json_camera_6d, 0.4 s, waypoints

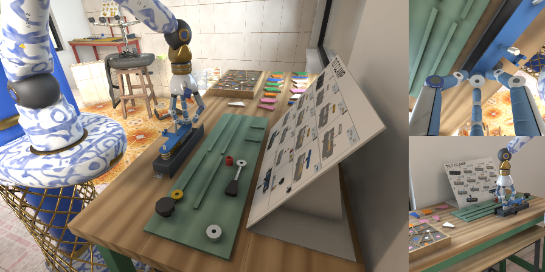R -58 -59 703, 6 86 51, -95 -11 28, 37, tips 0 -27 146, 24 14 147, -23 13 146. Base. Camera 1246, -6 -85 -52
{"arm": {"position": [-0.058, -0.059, 0.703], "rotation": [-0.299, 0.501, -0.812, -0.953, -0.108, 0.285], "gripper": 0.037, "thumb": [0.000, -0.027, 0.146], "index": [0.024, 0.014, 0.147], "middle": [-0.023, 0.013, 0.146]}, "base": [0.000, 0.000, 0.000]}

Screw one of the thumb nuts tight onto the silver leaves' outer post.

{"arm": {"position": [-0.058, -0.057, 0.704], "rotation": [0.197, 0.491, -0.849, -0.979, 0.152, -0.139], "gripper": 0.025, "thumb": [0.000, -0.019, 0.147], "index": [0.017, 0.010, 0.147], "middle": [-0.018, 0.010, 0.146]}, "base": [0.000, 0.000, 0.000]}
